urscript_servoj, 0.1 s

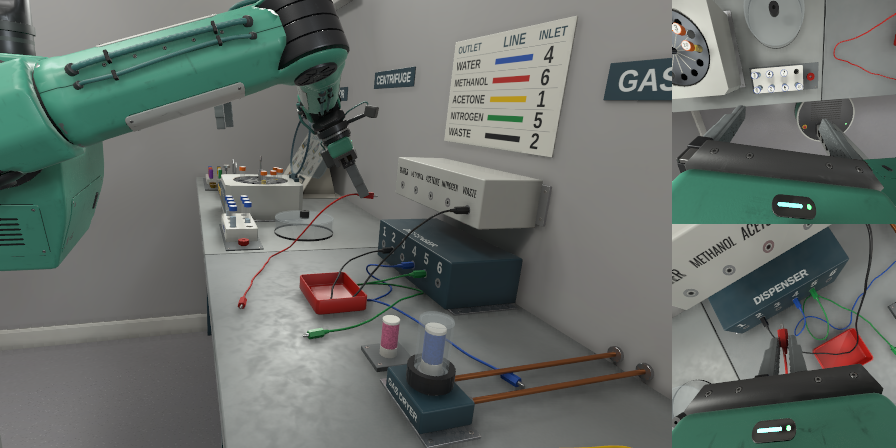R joints 112 3 -108 83 -96 81 -82, 667 53 194, 46 -18 -87, -34 -94 1, 14. L joints 127 80 -92 123 112 -109 33, 402 397 309, 10 -2 -99, -25 -97 0, 110. Torso joints 585. Base. Camera 316 -828 360, 31 92 -25, 95 -30 6
servoj([1.9511, 0.0606, -1.8794, 1.4442, -1.6760, 1.4206, -1.4227]) # right
rq_move(223) # right
servoj([2.2110, 1.3889, -1.6054, 2.1499, 1.9501, -1.9081, 0.5774]) # left
rq_move(0) # left
set_torso([0.585])
set_base([0.000, 0.000, 0.0000])

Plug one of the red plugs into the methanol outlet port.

servoj([1.9100, 0.0646, -1.8533, 1.3213, -1.7001, 1.2987, -1.7372]) # right
rq_move(255) # right
set_base([0.000, 0.000, 0.0001])
